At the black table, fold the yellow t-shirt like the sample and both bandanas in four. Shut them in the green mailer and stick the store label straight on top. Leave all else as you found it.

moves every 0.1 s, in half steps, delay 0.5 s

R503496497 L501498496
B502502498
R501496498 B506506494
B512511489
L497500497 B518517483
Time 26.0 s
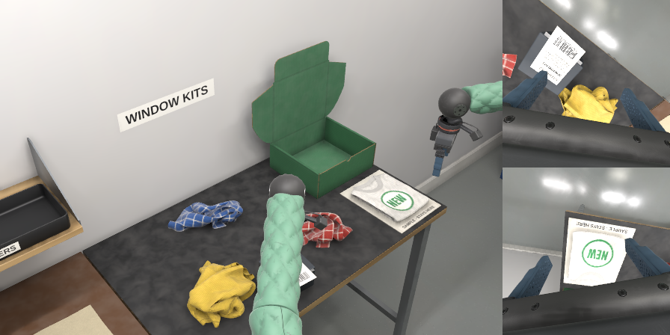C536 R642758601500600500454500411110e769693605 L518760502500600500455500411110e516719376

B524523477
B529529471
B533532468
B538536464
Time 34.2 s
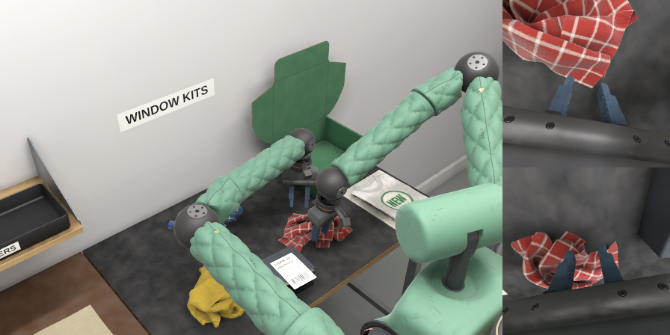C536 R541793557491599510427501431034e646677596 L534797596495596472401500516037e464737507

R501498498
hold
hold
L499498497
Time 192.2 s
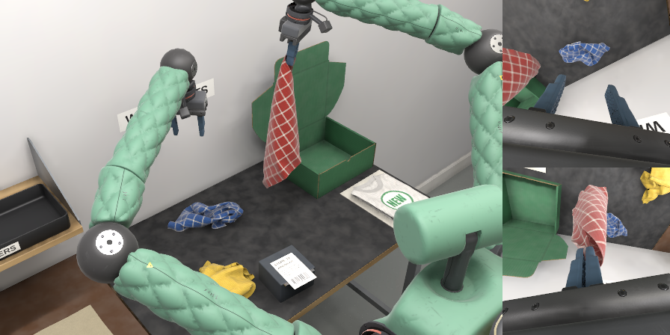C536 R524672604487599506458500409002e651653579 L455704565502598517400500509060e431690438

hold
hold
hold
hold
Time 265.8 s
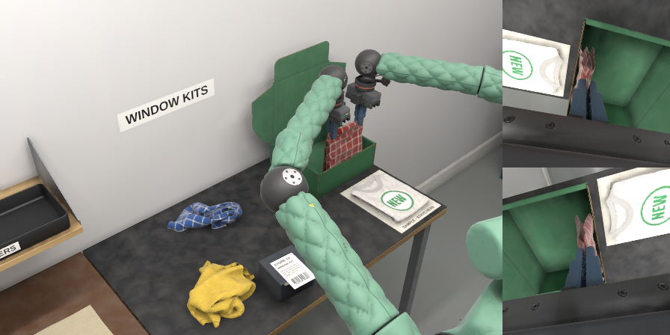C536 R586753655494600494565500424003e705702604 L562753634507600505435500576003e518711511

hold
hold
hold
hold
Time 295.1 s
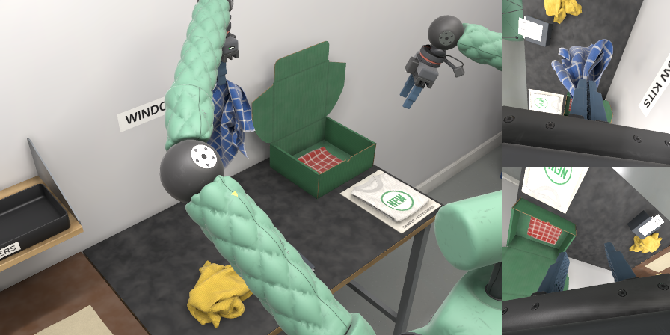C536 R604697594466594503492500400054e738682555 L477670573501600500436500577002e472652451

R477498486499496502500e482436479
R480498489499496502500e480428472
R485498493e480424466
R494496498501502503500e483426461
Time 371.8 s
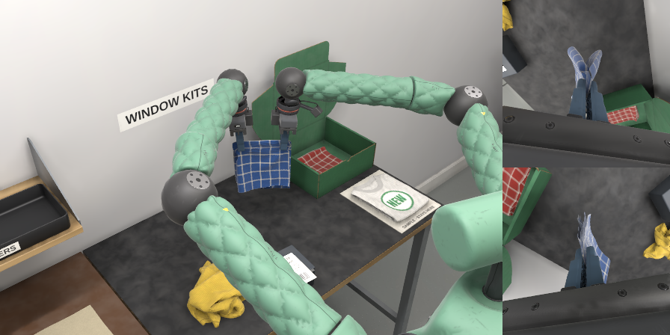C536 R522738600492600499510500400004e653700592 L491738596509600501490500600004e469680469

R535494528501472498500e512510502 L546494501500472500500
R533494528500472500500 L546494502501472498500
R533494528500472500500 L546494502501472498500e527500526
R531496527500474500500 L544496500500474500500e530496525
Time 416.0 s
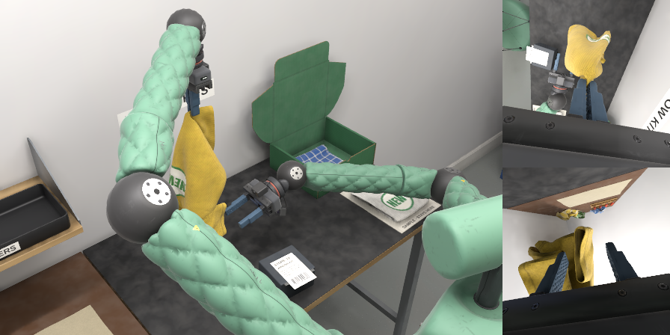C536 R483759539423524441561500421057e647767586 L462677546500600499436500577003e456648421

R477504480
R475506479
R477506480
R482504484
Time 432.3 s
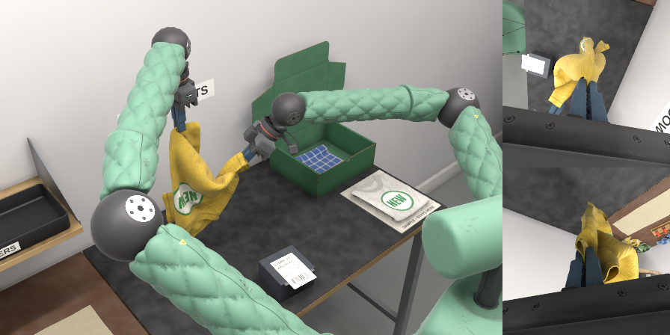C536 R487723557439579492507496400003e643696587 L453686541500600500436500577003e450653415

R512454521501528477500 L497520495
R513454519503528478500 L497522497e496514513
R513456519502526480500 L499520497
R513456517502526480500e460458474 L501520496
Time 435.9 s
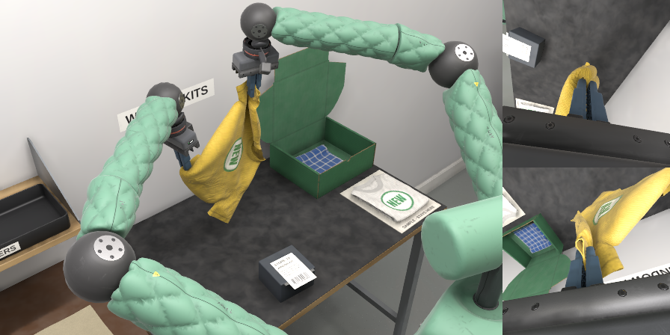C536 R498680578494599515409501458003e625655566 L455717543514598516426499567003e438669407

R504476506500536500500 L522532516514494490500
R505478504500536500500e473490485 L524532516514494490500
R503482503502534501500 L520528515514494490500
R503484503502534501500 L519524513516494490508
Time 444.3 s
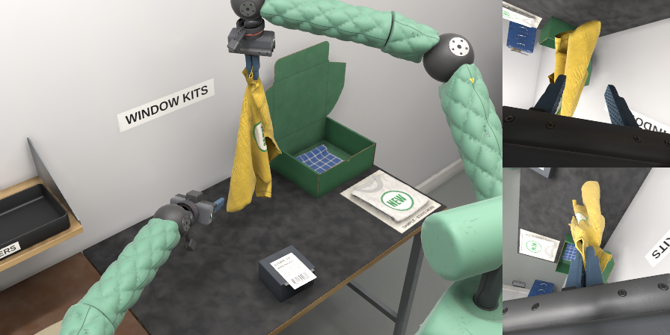C536 R499670581504599513403500526003e620647559 L469740541534538586407499537059e423705371

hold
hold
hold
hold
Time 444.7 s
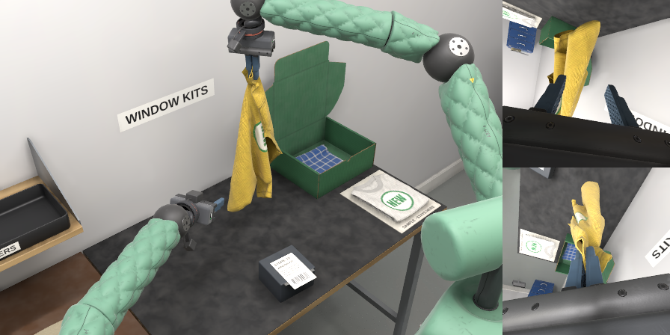C536 R499670581504599513403500526003e620647559 L469740541534538586407499537059e423705371

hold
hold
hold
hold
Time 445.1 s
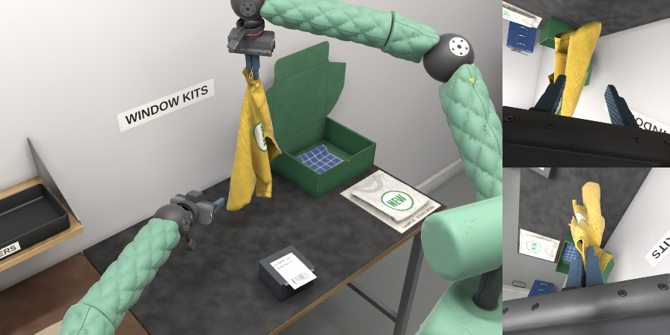C536 R499670581504599513403500526003e620647559 L469740541534538586407499537059e423705371

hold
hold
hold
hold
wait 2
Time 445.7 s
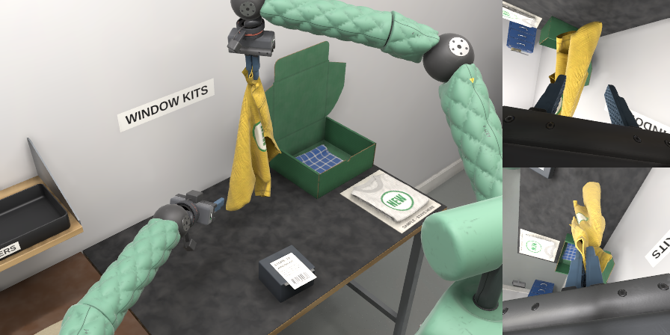C536 R499670581504599513403500526003e620647559 L469740541534538586407499537059e423705371

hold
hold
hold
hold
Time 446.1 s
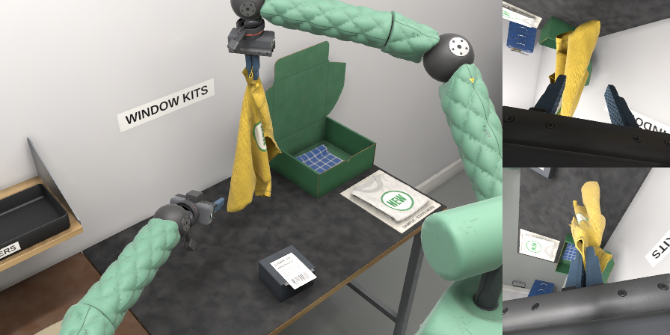C536 R499670581504599513403500526003e620647559 L469740541534538586407499537059e423705371

R504498499500494500500
R504498499500484500500
R504498501500474500500e485512506
R506496502500468500500
R506496502498464499500
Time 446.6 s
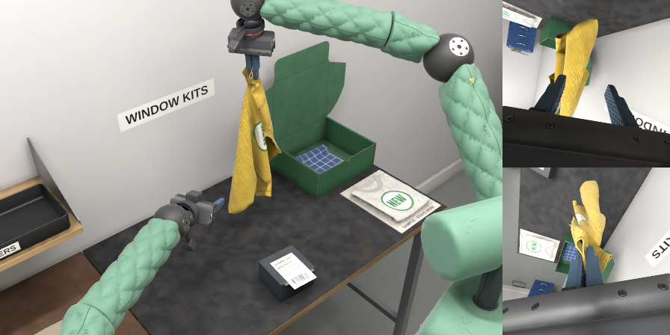C536 R499670581504599513403500526003e620647559 L469740541534538586407499537059e423705371

R506498502498462499500
R504498501498462499500e486520510
R504498501500462500500
R506496502500462500500
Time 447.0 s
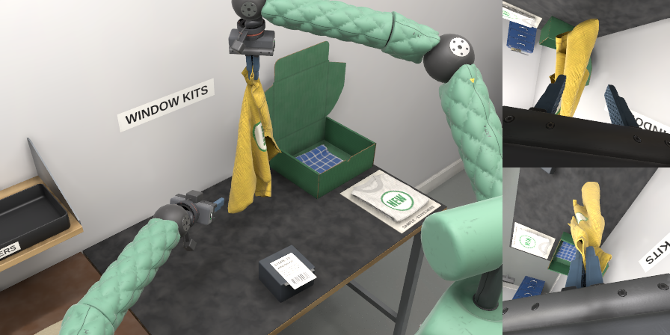C536 R499670581501599513400501506003e621648560 L469740541534538586407499537059e423705371

R506496502498462499500
R506498502498462499500e488520511
R505498504497462501500
R506498502497462501500
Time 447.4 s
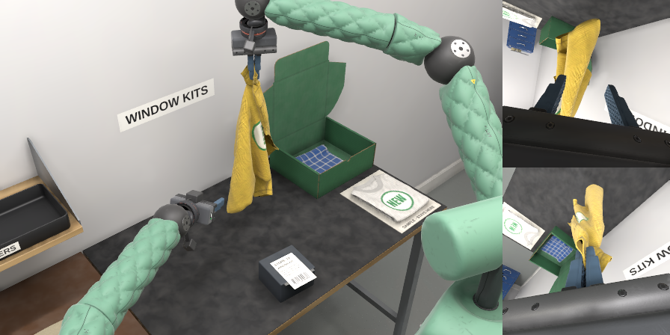C536 R499670581499599512402501482003e622650562 L469740541534538586407499537059e423705371

R506498502498462499500
R504496501500462500500e483516507
R504496501500462500500
R506496502500462500500
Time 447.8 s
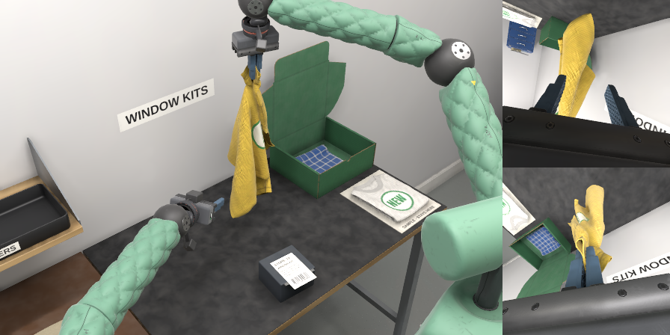C536 R499670582496599511410501456003e623653565 L469740541534538586407499537059e423705371

R505498504501462498500
R505498504501462498500
R505498504503462499500e484514503
R506496502503462499500
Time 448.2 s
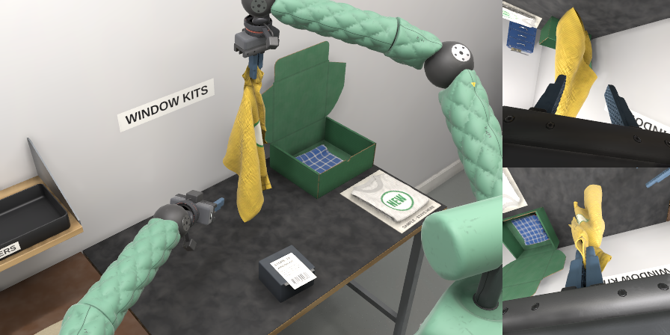C536 R500670582493599508425501434003e623656566 L469740541534538586407499537059e423705371

R506496502503462499500
R506496502503464499500
R507498504503464499500
R506498506503462499500e484514505
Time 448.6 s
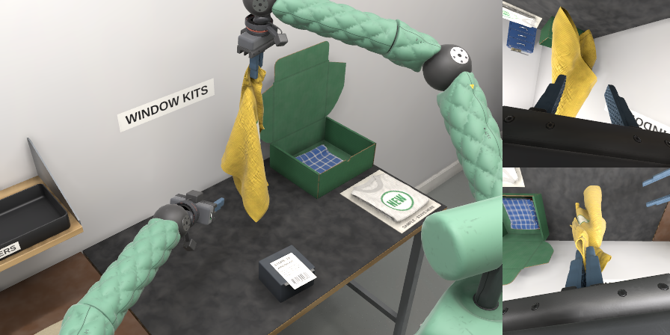C536 R500671583492599507449502414003e623658568 L469741541534538586407499537059e423706371

R505498504501464498500e482512503
R504496501500476500500
hold
hold
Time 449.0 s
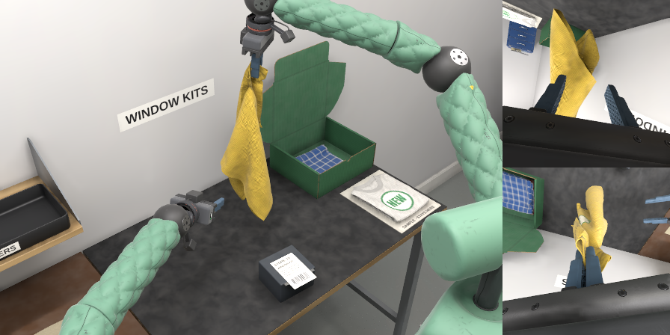C536 R500670584492599507470504405003e623660569 L469740541534538586407499537059e423706371

hold
hold
hold
hold
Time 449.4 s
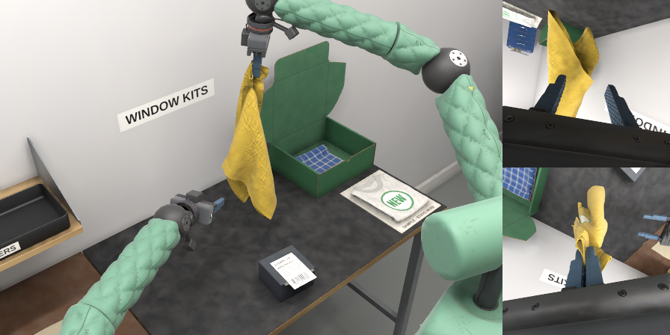C536 R500671585491599506488505401003e623661570 L469740541534538586407499537059e423706370

R504496499503484499500
R506496502503470499500
R505498504503462499500
R507498504501462498500
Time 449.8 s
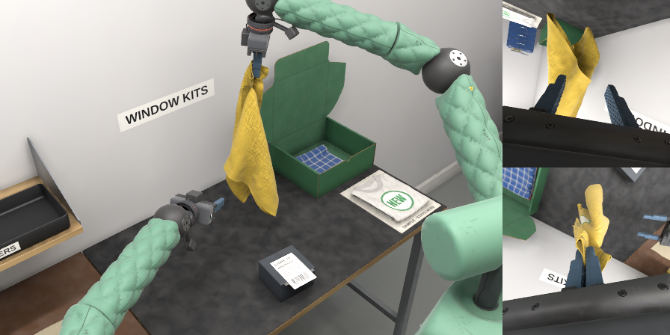C536 R500671585491599506488505401003e623661570 L469740541534538586407499537059e423706371

R507498504501462498500e482512503
R505498504503464499500
R506496502503462499500
R506496502503462499500
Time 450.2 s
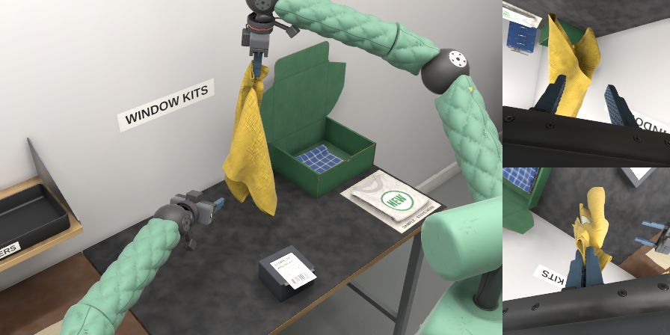C536 R501670585491599506505506400003e623663571 L469740541534538586407499537059e423706371

R505496504503462499500e482512503
R505498504503464499500e487498496
R506498502503462499500e492490491
R506494502502462501500
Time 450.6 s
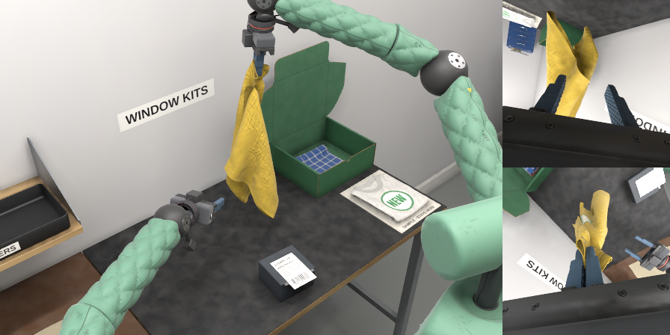C536 R501671586491600504535507407003e623664571 L469740541534538586407499537059e423706370

R506494502502462501500
R507498504503462499500e482514504
R506500506503462499500e482510503
R505498504503462499500e480512502
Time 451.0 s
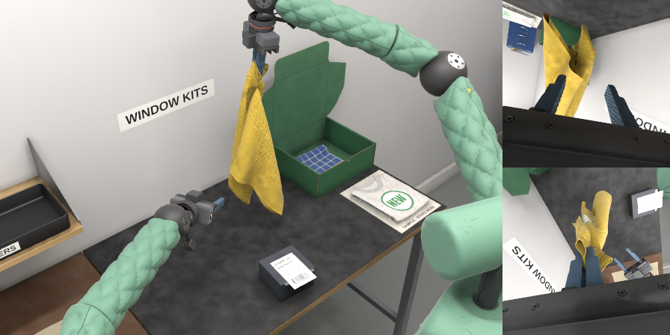C536 R501671587491600504558508419003e623663571 L469740541534538586407499537059e423706371

R506496502503462499500
R506496502503462499500
R505496504503462499500e480512502
R505498504503462499500e487500496
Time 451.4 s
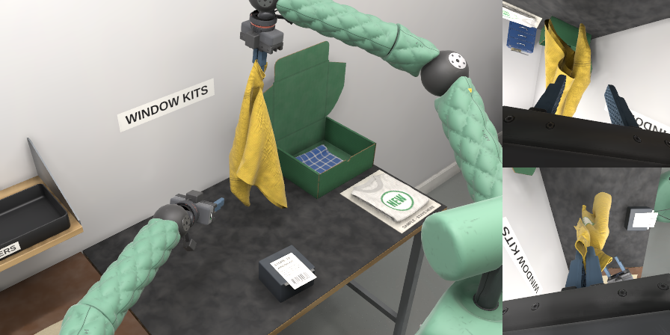C536 R502671588491600503576509435003e624664571 L469740541534538586407499537059e423705371

R505498504502462501500e490490492
R506496502502464501500
R506496502502470501500
R506498502503480499500
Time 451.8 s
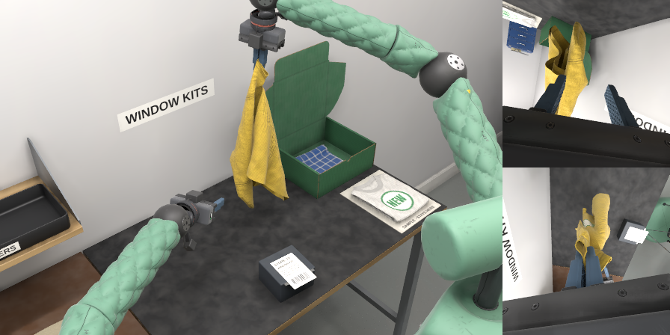C536 R502671588491600502591509459003e623665572 L469740541534538586407499537059e423705370

R506498502500488500500
Re484502497
hold
hold
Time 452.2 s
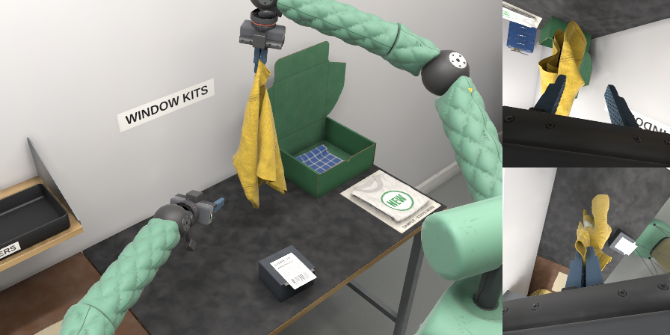C536 R502670589491600501598509482003e624664572 L469740541534538586407499537059e423705370

hold
hold
hold
hold
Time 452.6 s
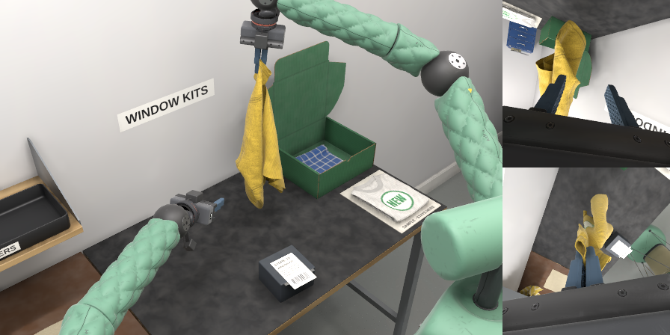C536 R503671589491600501599509488003e624663571 L469740541534538586407499537059e423706370

hold
hold
hold
hold
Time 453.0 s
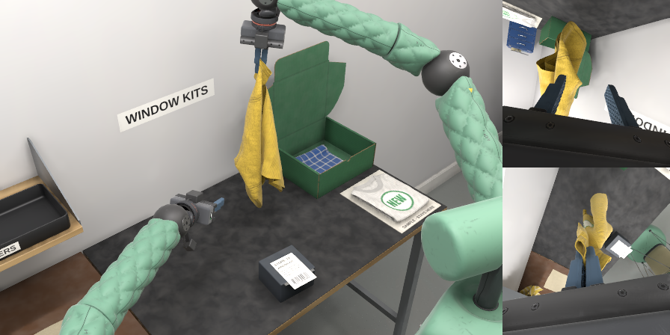C536 R503671589491600501599509488003e624664571 L469740541534538586407499537059e423706370

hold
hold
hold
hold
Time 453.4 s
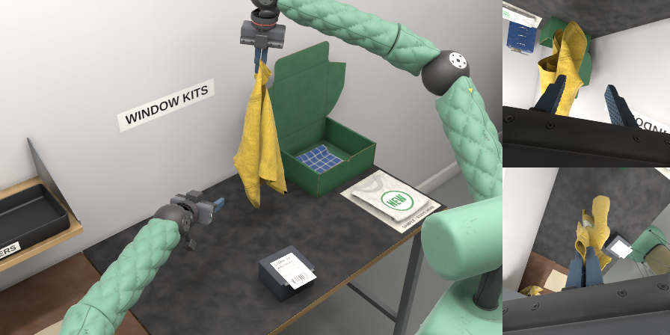C536 R503671589491600501599509488003e624663571 L469740541534538586407499537059e423706370

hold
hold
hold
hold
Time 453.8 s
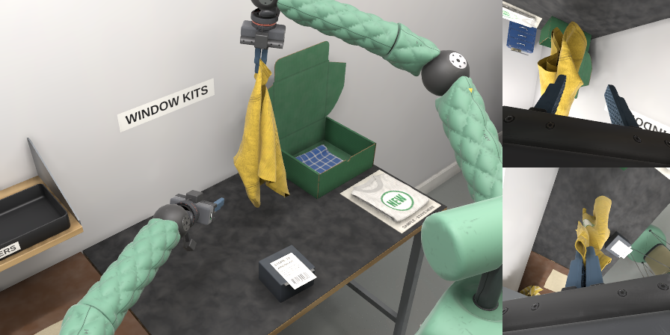C536 R503671589491600501599509487003e624663571 L469740541534538586407499537059e423706370

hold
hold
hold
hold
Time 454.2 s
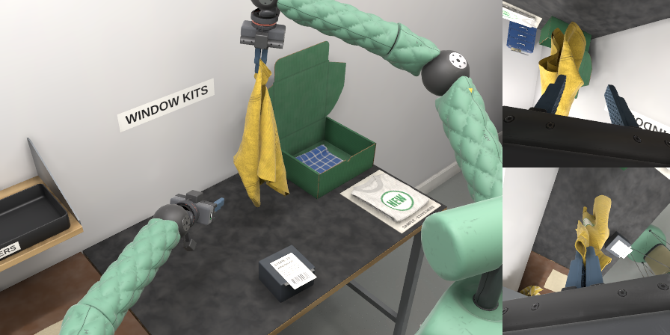C536 R503671589491600501599509487003e624664571 L469740541534538586407499537059e423706370

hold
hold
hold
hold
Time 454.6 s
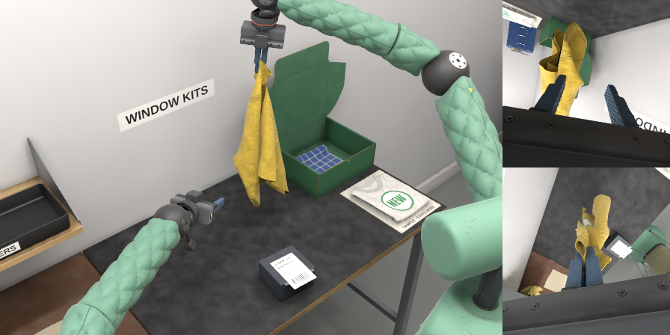C536 R503671589491600501599509487003e624664571 L469740541534538586407499537059e423706370

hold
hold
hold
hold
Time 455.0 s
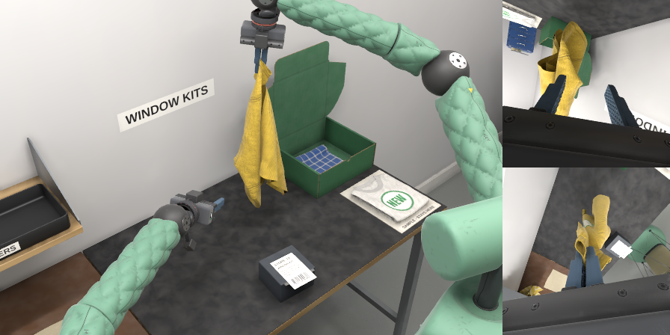C536 R503671589491600501599509487003e624663571 L469740541534538586407499537059e423706370

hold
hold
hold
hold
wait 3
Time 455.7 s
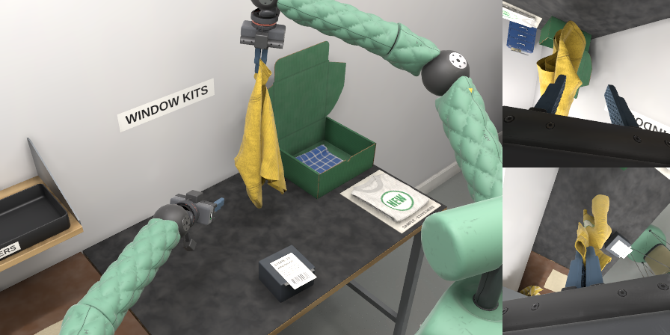C536 R503671589491600501599509487003e624663571 L469740541534538586407499537059e423706370

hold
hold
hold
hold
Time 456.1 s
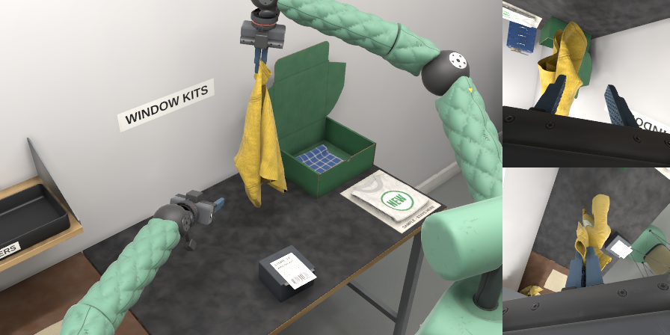C536 R503671589491600501599509487003e624663571 L469740541534538586407499537059e423706370

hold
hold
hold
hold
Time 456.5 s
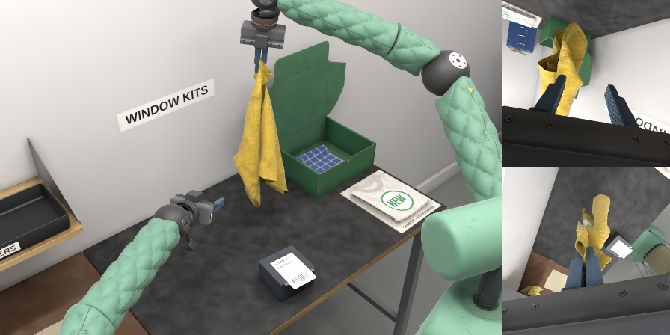C536 R503671589491600501599509487003e624663571 L469740541534538586407499537059e423706370

L506498500
L510504501500498500500e500494519
L516512503498496499500
L523520508498492499500
L530528510497492501500e513438544
L531526508497492503500e511454544
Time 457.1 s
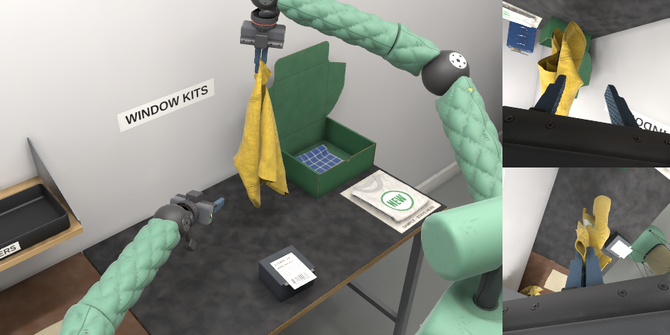C536 R503671589491600501599509487003e624664571 L469740541534538586407499537059e423706371

L527526507496492501500e499500535
L522524505496492501500e487548527
L523530506496492501500e482572528
L527532509497492501497e484578530
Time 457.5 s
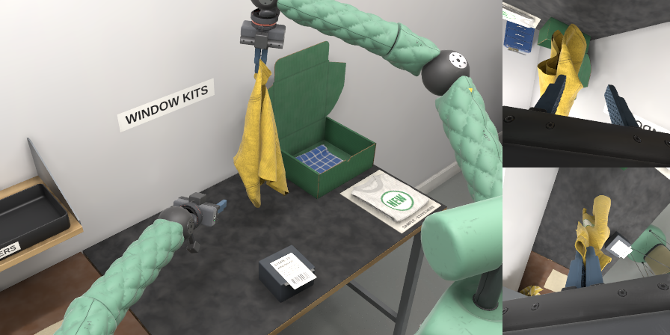C536 R503671589491600501599509487003e624663571 L471744542531538587406500534059e425694375

L530532510497490501500e487572534
L530532510497490501500
L527524509497492501500
L519518506498494499500
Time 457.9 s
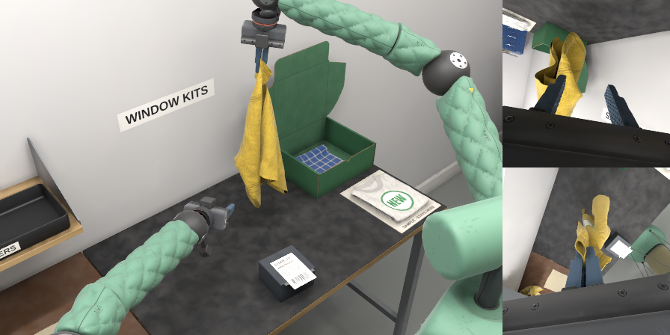C536 R503671589491600501599509488003e624663571 L477751544526541587404500528059e423701378

L509506503
L504502499
hold
hold
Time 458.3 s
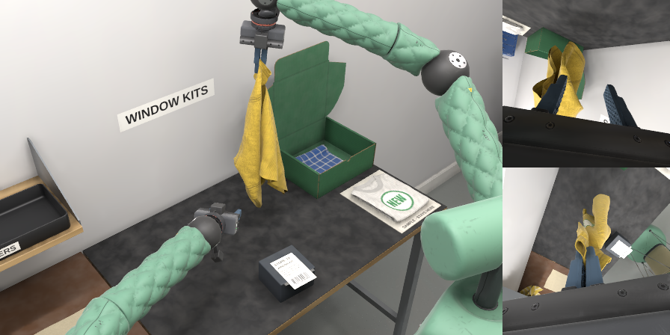C536 R503671589491600501599509487003e624663571 L482758546520543588402500522056e421714383

hold
hold
hold
hold
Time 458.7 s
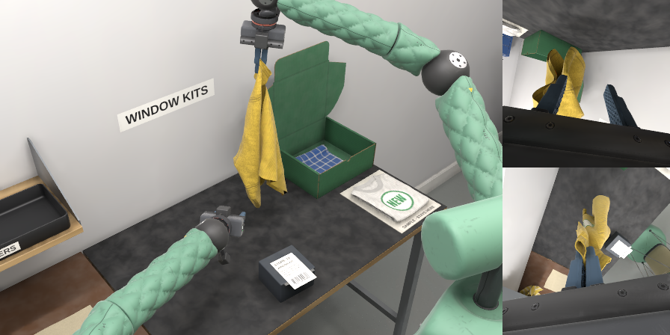C536 R503671589491600501599509488003e624663571 L483759546519543588402501520056e421716384

L509496505502500501500
L517496512506500500500
L525498521509500499500
L530500525511500497503
L532500530513502498500
L530500529513502498503
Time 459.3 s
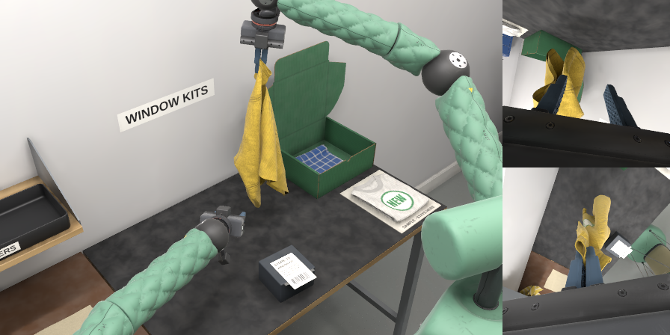C536 R503671589491600501599509487003e624663571 L483759546519543588402500521056e421716384

L529498528513500498500
L527500528513500498500
L527500528513502498500
L524500529513502498500
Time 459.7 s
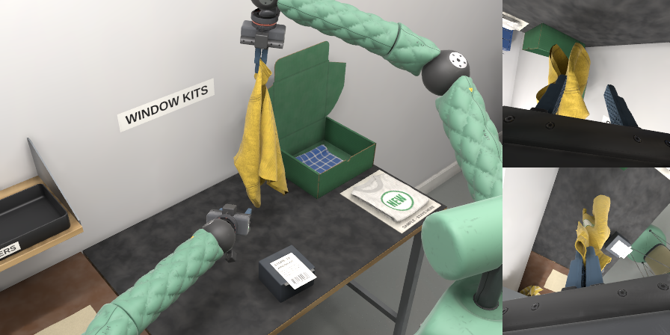C536 R503671589491600501599509487003e624663571 L488759551520536591402500521059e421726389

L524500529513500498500e510558535
L523502531511500499500
L519502532
L517502533
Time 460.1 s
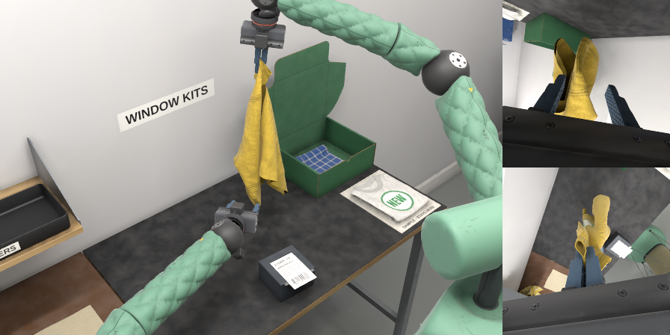C536 R503671589491600501599509488003e624663571 L493760557521528594402500522060e421739395

L512504533
L510504535
L509506537
L505506535
